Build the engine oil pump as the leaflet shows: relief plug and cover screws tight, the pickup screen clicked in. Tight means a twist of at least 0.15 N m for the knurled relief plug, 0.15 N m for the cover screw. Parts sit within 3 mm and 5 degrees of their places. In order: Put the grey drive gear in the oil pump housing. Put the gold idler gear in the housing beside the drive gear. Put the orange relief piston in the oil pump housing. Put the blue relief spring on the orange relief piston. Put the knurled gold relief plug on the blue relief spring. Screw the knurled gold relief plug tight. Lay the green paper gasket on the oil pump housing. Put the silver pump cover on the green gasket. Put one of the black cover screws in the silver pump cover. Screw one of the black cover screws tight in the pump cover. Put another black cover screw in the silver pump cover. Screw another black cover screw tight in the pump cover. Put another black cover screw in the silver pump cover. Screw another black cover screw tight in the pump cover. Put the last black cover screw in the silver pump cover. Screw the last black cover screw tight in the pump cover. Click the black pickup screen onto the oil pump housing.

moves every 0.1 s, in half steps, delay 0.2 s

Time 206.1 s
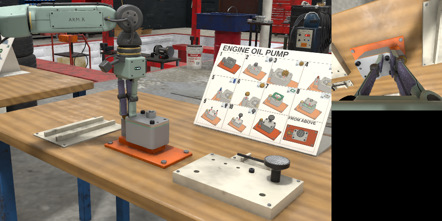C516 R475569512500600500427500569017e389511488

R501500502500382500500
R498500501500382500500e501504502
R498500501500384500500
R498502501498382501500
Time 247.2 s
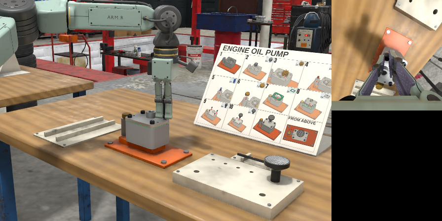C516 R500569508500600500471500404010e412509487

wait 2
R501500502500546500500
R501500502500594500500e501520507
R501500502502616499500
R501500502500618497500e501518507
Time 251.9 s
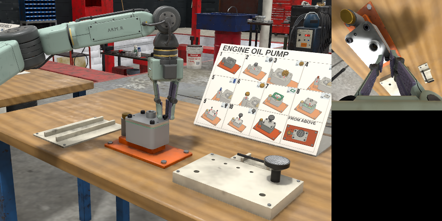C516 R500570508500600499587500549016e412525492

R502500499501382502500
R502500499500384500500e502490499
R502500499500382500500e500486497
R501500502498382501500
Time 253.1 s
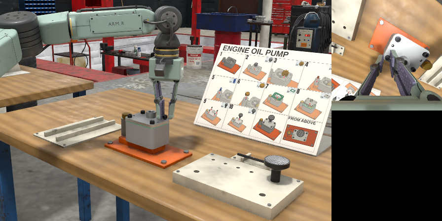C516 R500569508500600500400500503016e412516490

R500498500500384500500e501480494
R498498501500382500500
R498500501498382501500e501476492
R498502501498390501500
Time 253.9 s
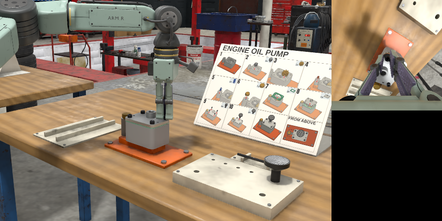C516 R500569508500600500480500402016e412509487

R500502500500550500490
R499500498502598499500e498516507
R500500500502618499500
R501500502502620499500e498520507
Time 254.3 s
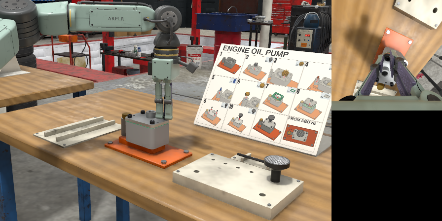C516 R500569508500600500449500414012e412511488

R501500502500620500500e501516504
R501500502500618500500
R501500502500618497500e499518506
R501500502500618497500
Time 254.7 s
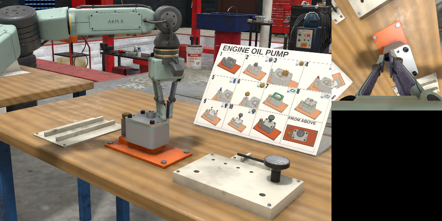C516 R500569508499600500401499484011e412515489

R501500502500616497500e497518505
R501500502499618498500
R501500502499620498500e497512503
R501500502500620497500
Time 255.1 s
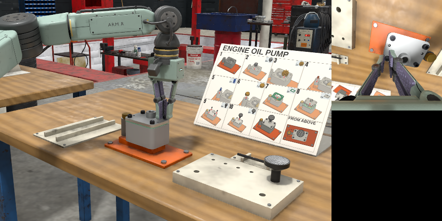C516 R500569508499600500424499564010e412519490

R501500502500618497500e497510503
R501500502499618498500
R501500502499616498500e503516503
R501500502499618498500e498510501
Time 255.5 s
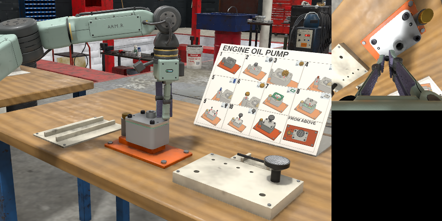C516 R500569508500600500500500600010e412522491

R501500502500620497500
R501500502502620499500e498510501
R501500502500620500500
R501502502499616498500e501510502
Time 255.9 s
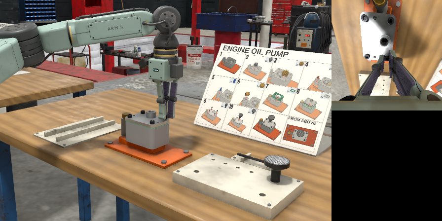C516 R500569508500600500577500564010e412524491

R501500502499618498500
R501500502500620497500e498508501
R500500500500618497500
R501502502500620497500e501506502
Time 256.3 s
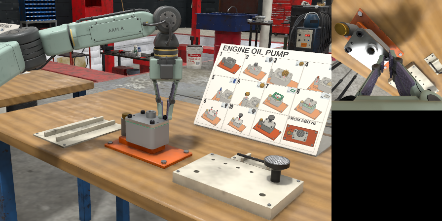C516 R500569508500600500599500484010e413526492

R501502502500618500500
R501502502502610499500e500502500
R500502500502568499500
R498502501500524500500
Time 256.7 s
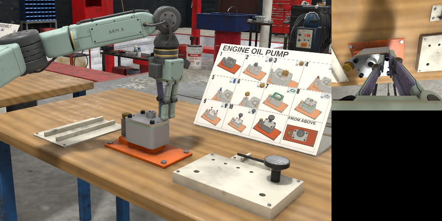C516 R500569508500600500552500415010e413528492

hold
R498500501500500500500
R500500500500492500510
R500500500500452500506
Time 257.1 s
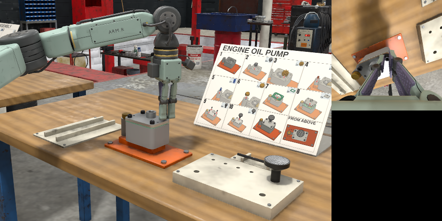C516 R500569508500600500543500410010e413528492

R500502500500408500500e500494500
R500502500500388500500
R499500498500384503500
R499500498500380503500e499490498
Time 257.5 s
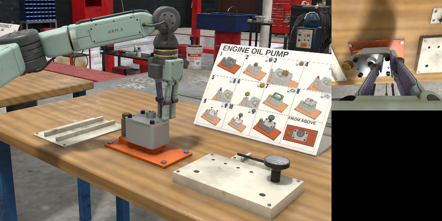C516 R500570508500600500584500445016e413527492

R500500497500380500500
R502498499500384500500e496488498
R502500499500380500500
R502500499501380502500e500486497
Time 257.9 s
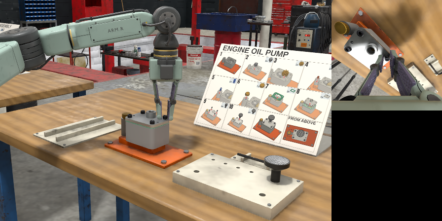C516 R500570508500600500596500528016e412525492

R502500499500384503500
R502498499498382501500e500486497
R502500499500382500500
R500500500500380500500e499486498
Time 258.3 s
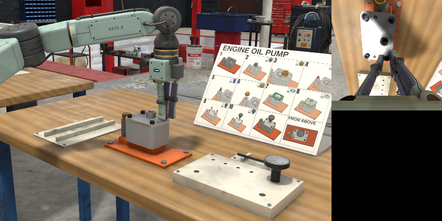C516 R500570508500600500541500591016e413523491

R501500502500382500500
R501500502500380500500e500486497
R500500500498380501500
R500500500498382501500e502482496
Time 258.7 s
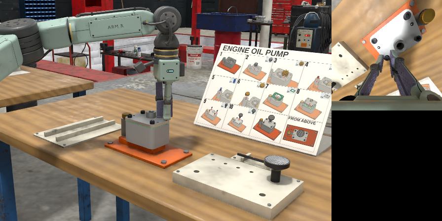C516 R500570508500600500456500590016e412520491

R501500502501382502500
R501500502501382502500
R501500502500384500500e500486497
R501500502500382500500
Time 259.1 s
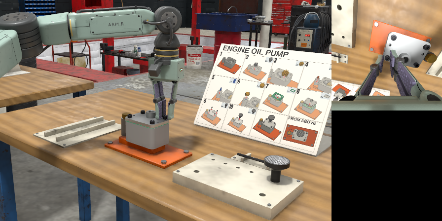C516 R500570508500600500403500525016e412518490

R498498501500382500500e501478494
R500500500500382500500
R498500501500382500500e501480494
R498500501498380501500
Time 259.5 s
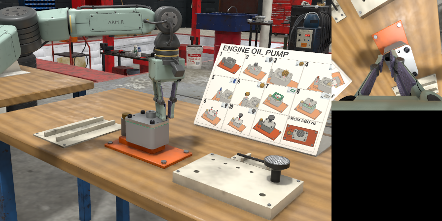C516 R500570508500600500418500443016e412514489

R498500501498390501500e501478492
R500500500500430500500
hold
R500498500500496500500
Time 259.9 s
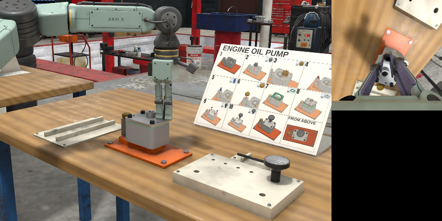C516 R500570508500600500478500402016e412510487

hold
hold
R500500500500548500490
R500502500502596499500e498518507
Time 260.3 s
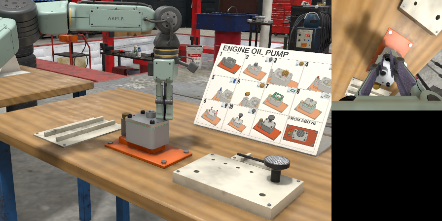C516 R500569508500600500480500402016e412510487

R500502500500616500500
R501502502500620500500e499520506
R501502502499618498500
R501502502500618497500e497516505
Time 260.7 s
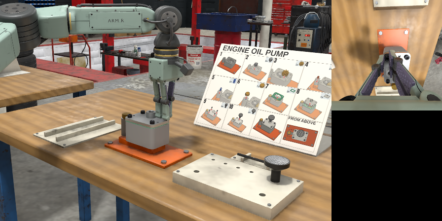C516 R500569508499600500417499444010e412514489

R501502502500616497500
R500502500502618499500e499518506
R500502500502618499500e501516504
R500504500500620500500
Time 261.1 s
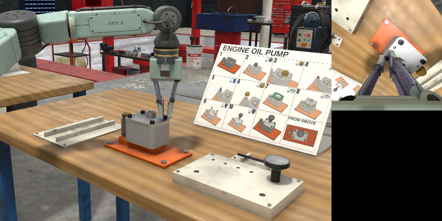C516 R500569508500600500404500527009e412518490

R498504501499618498500e501516504
R498504501499616498500
R498504501500616500496e500512503
R500504503500616500500
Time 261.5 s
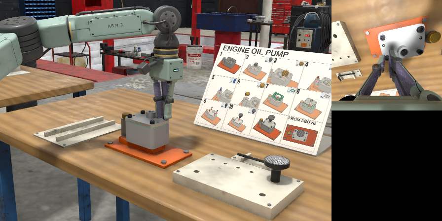C516 R500569508500600500459500591009e412521491

R500504503500620500500e501512502
R500504503500616500500
R500504503499618498500e498508501
R500504503499618498500
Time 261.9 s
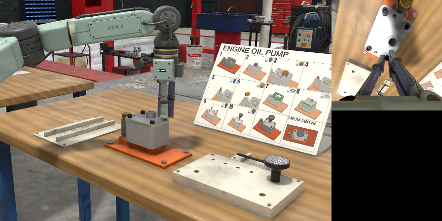C516 R500569508500600500542500591009e413524491

R500504503500618497500
R500504503502620499500e498508501
R500504503502616499500
R500504503500616500500e501510502
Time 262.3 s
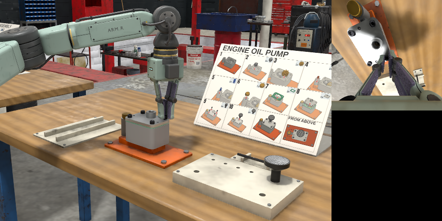C516 R499569508500600500597500525009e412526492

R501504502500618500500
R501504502500620500500e500506500
R501504502499618498500
R501504502499608498500e500504500
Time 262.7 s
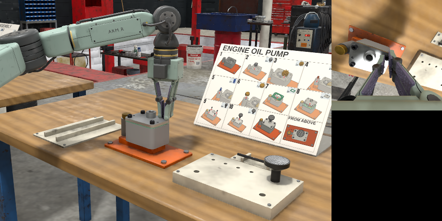C516 R500569508500600500582500443009e413527492

R501504502499570498500
R501504502500526500500
hold
hold
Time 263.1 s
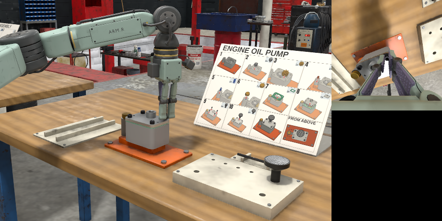C516 R500569508500600500543500409009e413528492

R500500500500500500500
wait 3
R500502500500450500510
R500504500500402500508e497494500
R500504500500382500500
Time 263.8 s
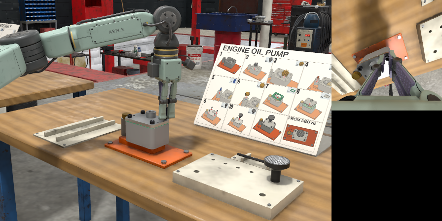C516 R500569508500600500545500411009e413528492

R500506500501382502500
R500502500501380502500e500494500
R500498497500382500500e499484498
R500498497500384500500
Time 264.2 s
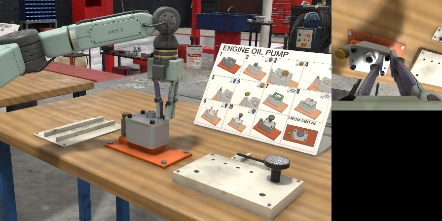C516 R500570508500600500597500476017e413527492

R500500500498382501500e499490498
R502500499498380501500
R502500499500380500500e499488498
R502500499501380502500
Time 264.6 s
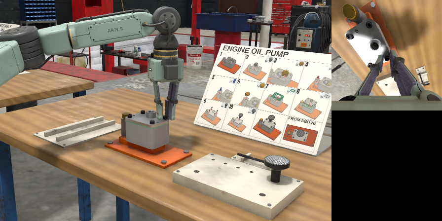C516 R500570508500600500582500557017e412525491

R500500500501380502500e500486497
R502500499498382501500
R501500502500382500500e500486497
R501500502500384500500
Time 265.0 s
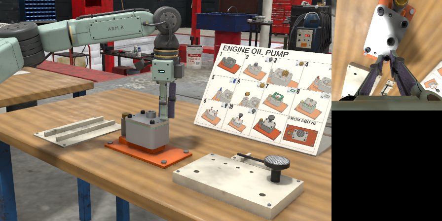C516 R500570508500600500508500600017e412522491

R501498502500382500500e499480496
R500500500498380501500
R501500502500382500500
R501500502500382500500e502482496
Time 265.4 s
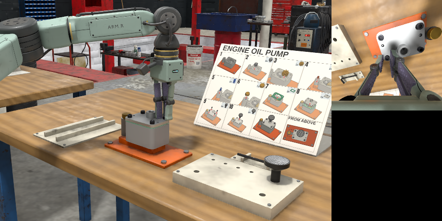C516 R500570508500600500429500570017e412519490

R501500502500382503500
R500498500498382501500e501480494
R500500500500380500500
R497500503501382502500e498480494
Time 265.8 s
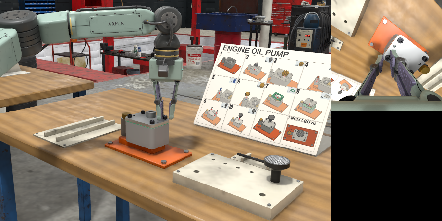C516 R500570508499600500400499492017e413515489

R498500501500384500500
R500500500500382500500e499478493
R498500501500390500500
R501498502500428500500
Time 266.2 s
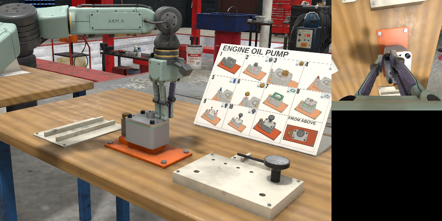C516 R500570508500600500441500419017e412512488

R500500500500472500500
hold
hold
R500500500500548500490e501504502
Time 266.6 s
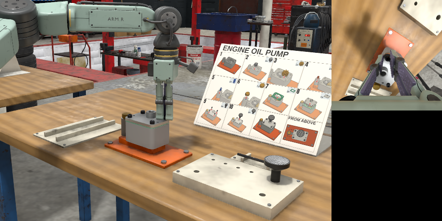C516 R500570508500600500480500402017e412510487

R500500500500596500500
R500500500500618500500e501520507
R501500502499620498500
R501500502500622497500e501520507
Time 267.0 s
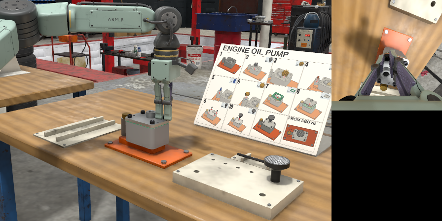C516 R500570508500600500441500419011e412513488

R501500502500620497500
R501500502502616499500e501516504
R501500502502618499500
R500500500502618499500e498516504
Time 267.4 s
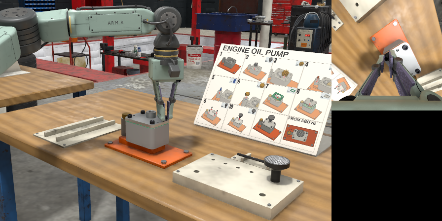C516 R500570508500600499400500495011e412517490

R500500500500620497500e498514504
R500500500499618498500
R500500500499618498500e503512503
R500500500502616499500
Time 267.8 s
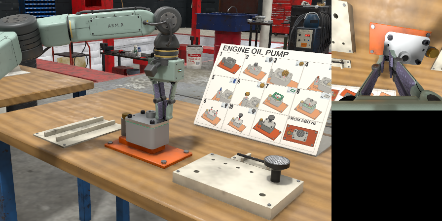C516 R500570508500600500432500573011e412520491

R498500501500620497500e501514504
R498500501499620498500
R498500501500618500500e501510502
R498500501500618500500
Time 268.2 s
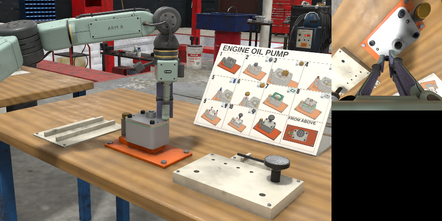C516 R500570508500600500511500599011e412524491

R500500503499616498500e501510502
R500500503500618497500
R500500503500616497500e498506501
R500500503502620499500
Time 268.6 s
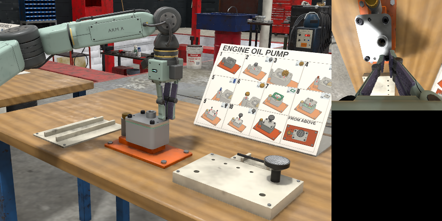C516 R500570508500600499583501556011e413526492

R500500503502618499500e500502500
R500500503502620499500
R500500503500620497500e501506502
R500500503499618498500
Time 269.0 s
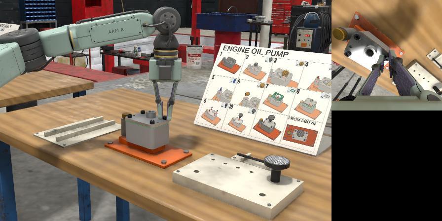C516 R500570508500600500596500472011e413527492

R500500503499610498500e500504500
R500500503502568499500
R500500503502528499500
hold
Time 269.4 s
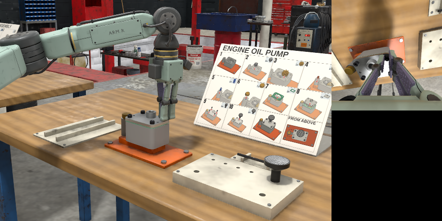C516 R500570508500600499547499412010e413528492

hold
R500500500500500500500
hold
hold
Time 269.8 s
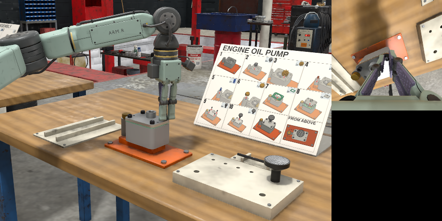C516 R500570508500600499542499409010e413528492

hold
R498500501503450500510
R498500501501402502506e497492500
R498500501501382502500
R502502499501382502500e499490498
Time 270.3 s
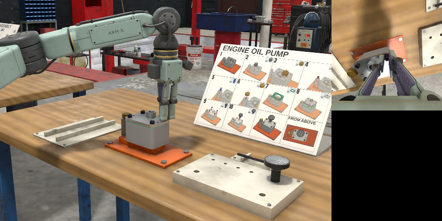C516 R499570508500600500570500429016e413528492

R503502497501380502500
R502500499500380500500e499488498
R502500499500380500500
R499498498498382501500e499488498
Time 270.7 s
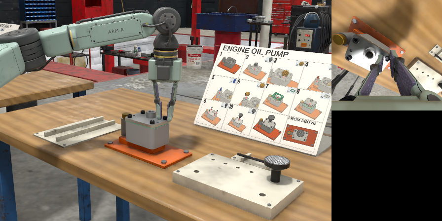C516 R500570508500600500600500508017e412526492

R500500497498382501500
R502500499501382502500e500486497
R502500499501380502500
R502498499500382500500e500486497
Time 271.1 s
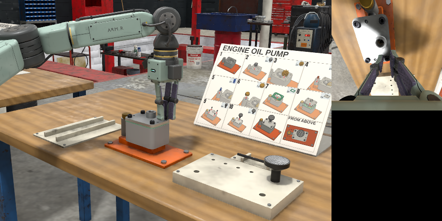C516 R500570508500600500559500581017e412524491

R500500500500380500500
R501500502500382500500e500486497
R503500500498382501500
R501500502498382501500e502484496
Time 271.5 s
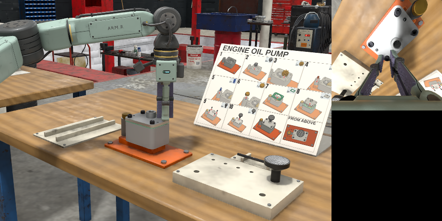C516 R500570508500600500476500597017e412521491

R501500502500382500500
R501498502501382502500e499482496
R500500500498382501500
R501500502500382500500e501480494
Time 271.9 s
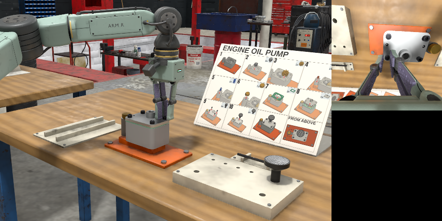C516 R500570508500600500410500544017e412518490

R500502503500380500500
R500498500501382502500e499478493
R500498500500380500500
R500498500500382500500e499478493
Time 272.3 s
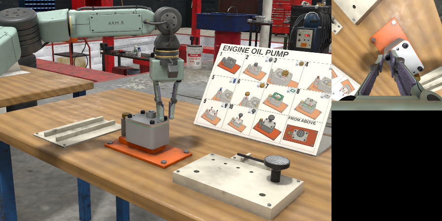C516 R500570508500600500408500460017e412514489

R498502501498384501500
R498500501500390500500e501476492
R498500501500430500500
R498498501500474500500
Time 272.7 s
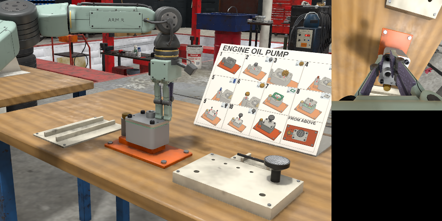C516 R500570508500600500469500405017e412510487

hold
hold
R502500499500544500483
R502500499500588500500e499516506
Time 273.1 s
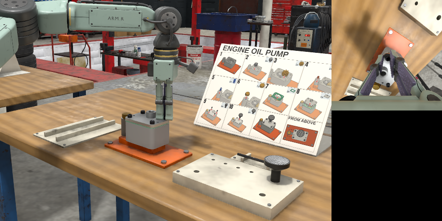C516 R500570509500600500480500402017e412509487

R500502500500604500500
R500502503502604499500
R500502503500608497500e498518507
R500502503502606499500
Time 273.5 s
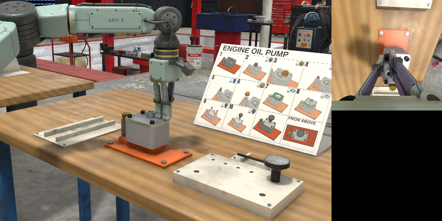C516 R500570508500600500422500437011e412513488

R501502502502608499500e501514504
R501502502500606500500
R500502503500608500500e501516504
R500502503500608497500
